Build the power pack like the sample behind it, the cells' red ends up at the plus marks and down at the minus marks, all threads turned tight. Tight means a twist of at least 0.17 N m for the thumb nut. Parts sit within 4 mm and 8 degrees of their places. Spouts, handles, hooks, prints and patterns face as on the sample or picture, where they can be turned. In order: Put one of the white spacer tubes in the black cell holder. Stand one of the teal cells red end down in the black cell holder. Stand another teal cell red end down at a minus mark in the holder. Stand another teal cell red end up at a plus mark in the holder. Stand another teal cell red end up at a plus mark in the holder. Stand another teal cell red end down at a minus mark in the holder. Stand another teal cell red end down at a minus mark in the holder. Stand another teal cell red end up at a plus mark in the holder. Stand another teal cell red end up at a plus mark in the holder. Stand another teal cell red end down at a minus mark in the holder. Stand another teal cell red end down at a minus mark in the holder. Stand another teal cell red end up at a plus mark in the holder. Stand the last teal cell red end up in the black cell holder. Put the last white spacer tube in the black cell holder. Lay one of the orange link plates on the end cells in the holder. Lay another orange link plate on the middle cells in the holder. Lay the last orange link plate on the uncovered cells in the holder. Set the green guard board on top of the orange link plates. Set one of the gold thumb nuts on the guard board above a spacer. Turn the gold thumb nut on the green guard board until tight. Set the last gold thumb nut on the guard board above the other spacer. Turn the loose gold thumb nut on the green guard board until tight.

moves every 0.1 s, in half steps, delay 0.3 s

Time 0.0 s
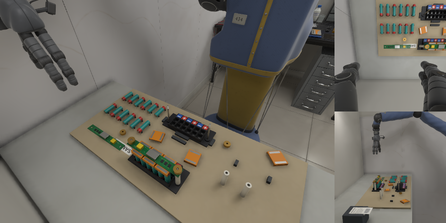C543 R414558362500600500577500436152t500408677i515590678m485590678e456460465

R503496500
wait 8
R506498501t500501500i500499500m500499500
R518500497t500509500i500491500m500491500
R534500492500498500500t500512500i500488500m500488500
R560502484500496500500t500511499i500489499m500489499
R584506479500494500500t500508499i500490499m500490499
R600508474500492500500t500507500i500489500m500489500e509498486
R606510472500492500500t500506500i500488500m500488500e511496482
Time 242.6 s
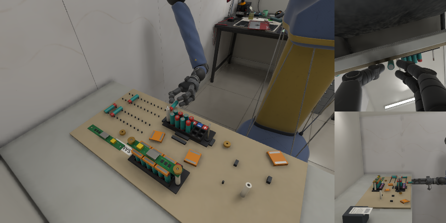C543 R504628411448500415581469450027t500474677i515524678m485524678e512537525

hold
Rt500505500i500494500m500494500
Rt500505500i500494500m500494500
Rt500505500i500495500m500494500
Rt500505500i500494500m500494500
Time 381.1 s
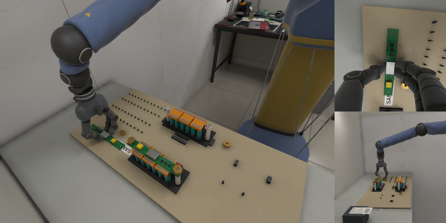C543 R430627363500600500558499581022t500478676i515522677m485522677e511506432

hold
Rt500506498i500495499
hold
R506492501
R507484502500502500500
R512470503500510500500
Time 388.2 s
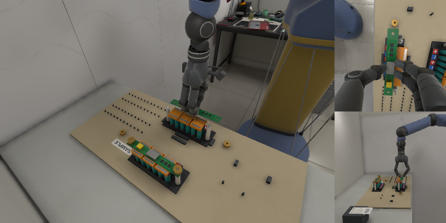C543 R519601369500600499442500419017t500480676i515520678m485520678e504484471

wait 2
R502496499
R496496498
R492496496500500503500
R492498496
R494498495
R494496495
R492496496
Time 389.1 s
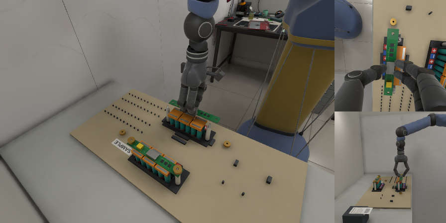C543 R517601368499600499442499419017t500480676i515520678m485520678e504484470

R493496498
R493498498
R492498496
R492498496
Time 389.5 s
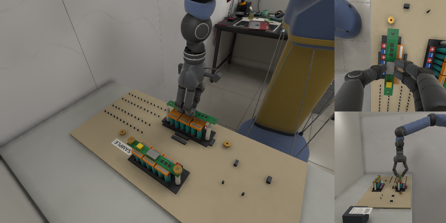C543 R515602367499600499442499419017t500480676i515520678m485520678e504484470

R492498496
R496498498501498502500
hold
R503498500
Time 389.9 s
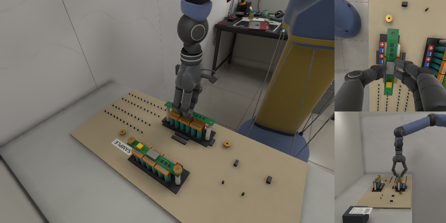C543 R513602366499600499442499419017t500480676i515520678m485520678e504484469

hold
R503500500
R503504500
R503506500
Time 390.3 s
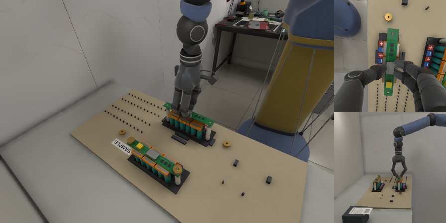C543 R512602366499600500443499418017t500480676i515520678m485520678e504484468

R503506500e499504498
R503506500e500498497
R503506500e499506498
R504506502e499508498
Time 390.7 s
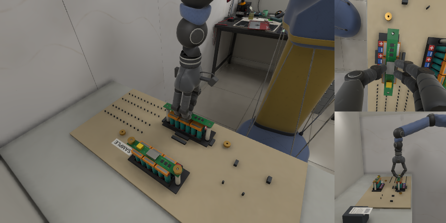C543 R512604366499600500443499418017t500480676i515520678m485520678e504485468

R502506503
R503504500
R503504500
hold
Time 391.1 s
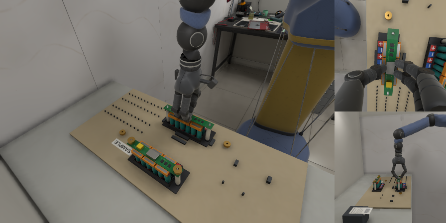C543 R512606366499600500443499418017t500480676i515520678m485520678e504485467

hold
hold
hold
hold
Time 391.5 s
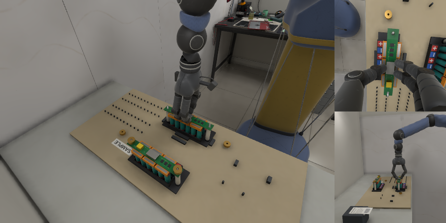C543 R512607366499600500443499418017t500480676i515520678m485520678e504485467

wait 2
R503498500t500504499i500496499m500496499
Rt500501500i500499500m500499500
Rt500499500i500501500m500501500
Rt500498500i500502500m500502500
Rt500497500i500504500m500504500
Rt500495500i500505500m500505500
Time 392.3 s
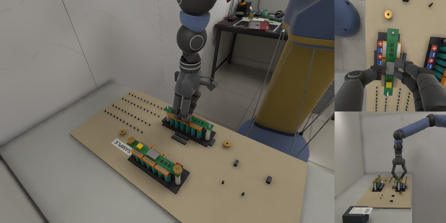C543 R512607366499600500443499418019t500479676i515521678m485520678e504485467

Rt500494500i500505500m500505500
hold
Rm500502500
hold
R503494500
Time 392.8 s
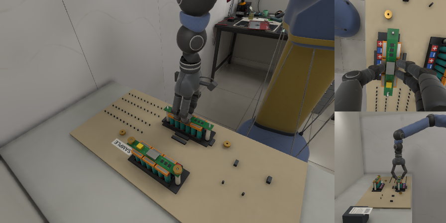C543 R512607366499600500443499418030t500473676i515526678m485526678e504485467

R503488500
R504480502
R502470503
R501466502
R503470500
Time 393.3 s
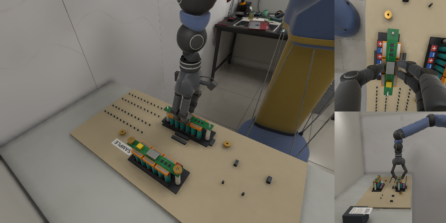C543 R512607365499600500443499418033t500471676i515527678m485527678e504485467

R504478499
R503488500
hold
hold
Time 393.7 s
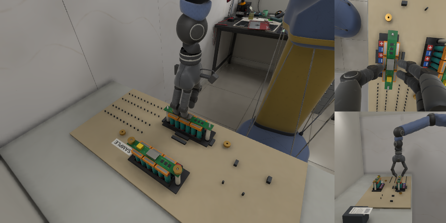C543 R512600366499600500443499418033t500471676i515527678m485527678e504483468

R503496500
Rt500499500i500501500m500501500
Rt500489504i500511503m500511503
Rt500470506i500532505m500528505
Rt500450503i500545503m500551503
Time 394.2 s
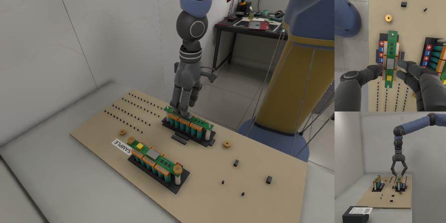C543 R512600366499600500443499418033t500471676i515527678m485527678e504483468

Rt500451497i500544498m500551497
Rt500469495i500534495
Rt500485495m500516495
Rt500492497
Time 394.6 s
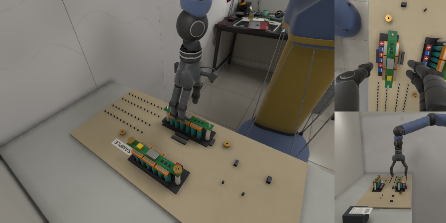C543 R512600366499600500443499418110t500432683i515564683m485566684e504483468

Ri500503499
hold
Rt500507500i500495499m500494500
R498496501500498500500t500513500i500489499m500488500
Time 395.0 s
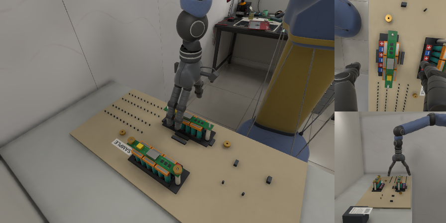C543 R512600366499600500443499418152t500408677i515589679m485590678e504483468

R493496500500496500500t500512500i500489499m500488500
R484496502498490501500t500510500i500489500m500489500
R477498502498486501500t500507500i500488500m500489500
R473496500500484500500t500507500i500488500m500489500e500498500
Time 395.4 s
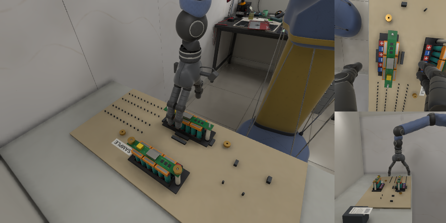C543 R511600366499600500444499417138t500419677i515579678m485579678e504483468

R473496500500484500500t500506500i500488500m500489500e502492493
R473496500500484500500t500507500i500488500m500489500e500498497
R471496501500484500500t500507500i500488500m500489500
R470496502500484500500t500508500i500488500m500489500
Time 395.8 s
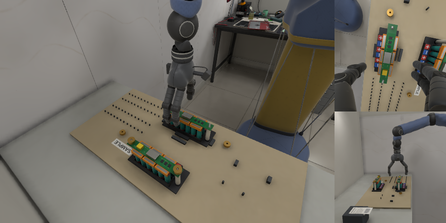C543 R506599366499600499453499412118t500427677i515567678m485567678e504483469

R471498501500484500500t500509500i500488499m500488500
R473496500500484503500t500509500i500488494m500488496
R473496500500484503500t500509500i500488488m500488490
R471496501500482500500t500509500i500487484m500487483
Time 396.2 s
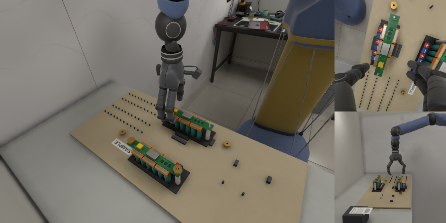C543 R499600366500600500464500407095t500436677i515552678m485554678e504482469

R471496501500482500500t500509499i500489488m500489486
R471496501500484500500t500511493i500490494m500490492
R472496503498484501500t500512487i500492498m500491497
R472496503498484501500t500513484m500495500e501498492
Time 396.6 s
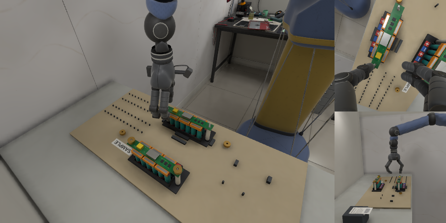C543 R492600366500600499476499403066t500447677i515535664m485536665e504482469

R471496501501484502500t500512489m500496500
R473496500501484502500t500509494i500499500
R473496500500484500500t500507498
R471496501498484501500t500500502
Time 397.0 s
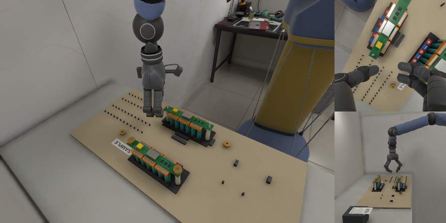C543 R485600366500600499488499401041t500463662i515526660m485527660e505482469

R471496501498484501500t500496503
R471496501500482500500t500502500
R473494500500482500500
R473496500501484502500t500505498
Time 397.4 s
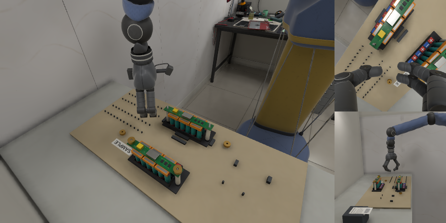C543 R478600366500600499501499400033t500470660i515526660m485526660e505481467

R471496501501484502500t500502499
R471496501498484501500e503498483
R471496501498484501500
R471494501500484500500
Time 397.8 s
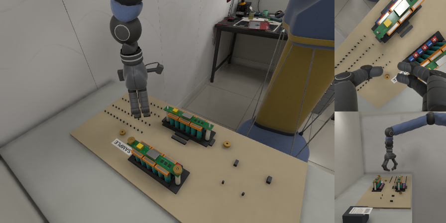C543 R472600366500600500514500401031t500472659i515526660m485526660e505481465

R472496503501484502500
R473496500500482503500
R473496500498484501500
R472496503500484500500
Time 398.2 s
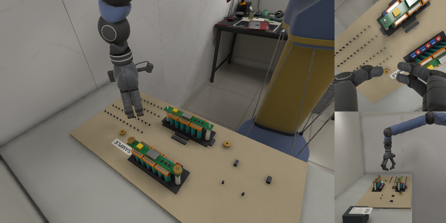C543 R465600366501600500526499403030t500473659i515526660m485526660e506480463

R472496503500484500500
R471496501501484502500
R470496500501484502500
R473496500498482501500
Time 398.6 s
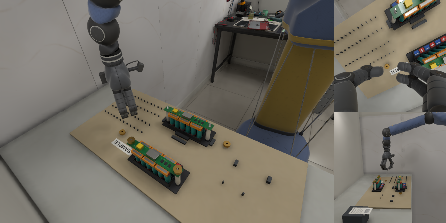C543 R458600366501600500538499408030t500473659i515526660m485526660e506480460

R474500502498484501500e499524478
R480508503500488500500e500530476
R486520501501490502500
R493534500
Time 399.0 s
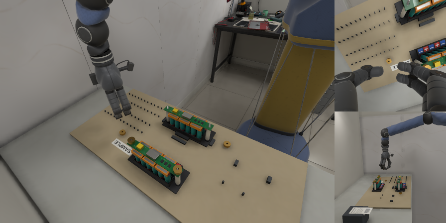C543 R451600366501600499550499413030t500473659i515526660m485526660e507480456

R498544501
R503548500e498544487
R504550502e496556488
R504552502e498550487
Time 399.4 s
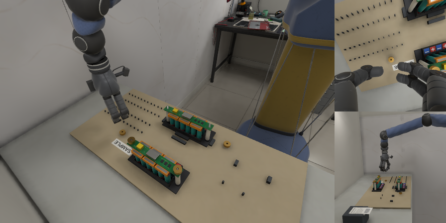C543 R448606366501600500555500416030t500473659i515526660m485526660e507484453

R504550502e500538483
R503546500
R504536499
R506520501
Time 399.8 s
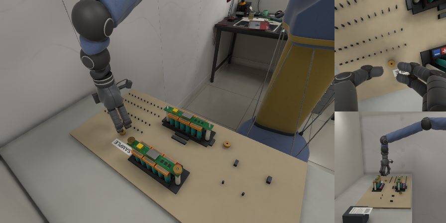C543 R448620367500600500555500416030t500473659i515526660m485526660e506494452

hold
hold
hold
R503504500
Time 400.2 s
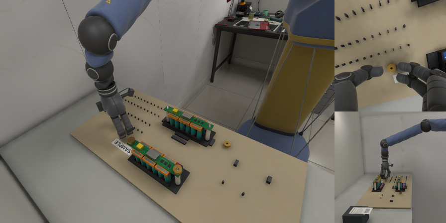C543 R448625366500600500555500416030t500473659i515526660m485526660e506497451

R503510500
hold
R502500503
R502496503
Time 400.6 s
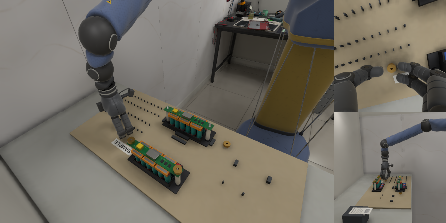C543 R448626366500600500555500416030t500473659i515526660m485526660e506498451

hold
hold
hold
hold
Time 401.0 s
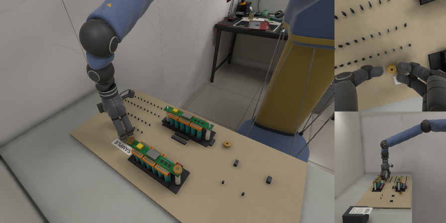C543 R448627366500600500555500416030t500473659i515526660m485526660e506498451

R503498500
R502502499500498500500
R502506499
R502510499
R502512499e502532486
R502512499e502534486
R502510503
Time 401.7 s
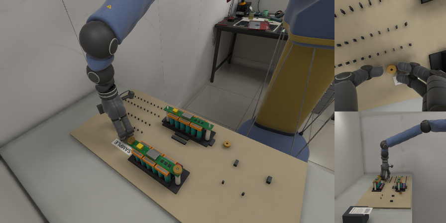C543 R447628366500600500556500417030t500473659i515526660m485526660e506499449

R503502500
hold
hold
hold
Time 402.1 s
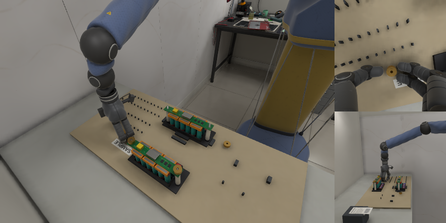C543 R447631366500600500555500417030t500473659i515526660m485526660e506503449

Rt500505500i500495500m500495500
hold
Ri500495500m500495500
Rt500503500i500495500m500495500
Rt500503500i500495500m500495500
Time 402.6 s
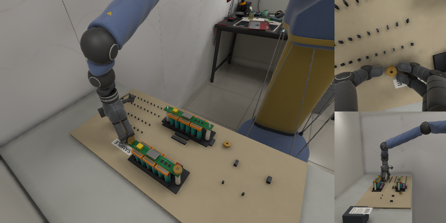C543 R447631366500600500555500417029t500473659i515525660m485525660e506503449

Rt500503500i500495500m500495500
Rt500504500i500495500m500495500
Rt500499500i500501500m500499500
Rt500501499i500499499m500499499
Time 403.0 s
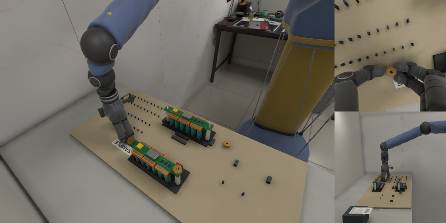C543 R447632366500600500555500417018t500477658i515518660m485519660e506503449

Rt500504498i500497498m500498498
Rt500506497i500496498m500497498
Rt500505498
R501494502t500505498i500495498m500496499
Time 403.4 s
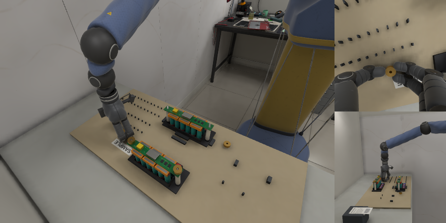C543 R447632366500600500555500417016t500478658i515517660m485516660e506503449

R502488503500498500500
R507482502500494500500t500504499i500496499
R511474502500488500500t500503499m500498499
R518472504500480500500
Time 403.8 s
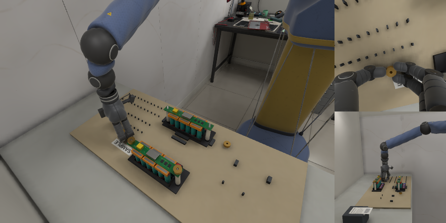C543 R447632366500600500556500417013t500480657i515516659m485515659e506503449

R524476505500470500500t500503499
R526480508500464500500
R526480508500464500500
R526482508500464500500t500504498i500496498m500497499
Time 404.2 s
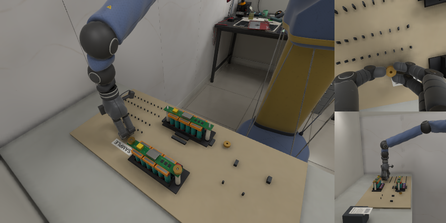C543 R449628366500600500563500422013t500480658i515516660m485515659e505500451

R526480506499462498500i500495498
R527482507500462500500t500505498
R526482508500462500500t500506498i500494498m500496499
R527482507500462500500e498504511
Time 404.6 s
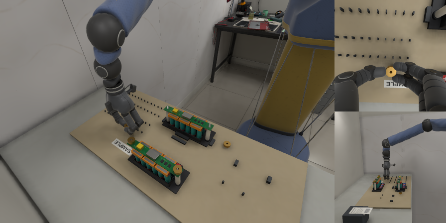C543 R454624368500600500582500442013t500480658i515516660m485515659e505496456

R527482507502464499500
R526482508502464499500
R526480506500462500500
R529482509500462500500
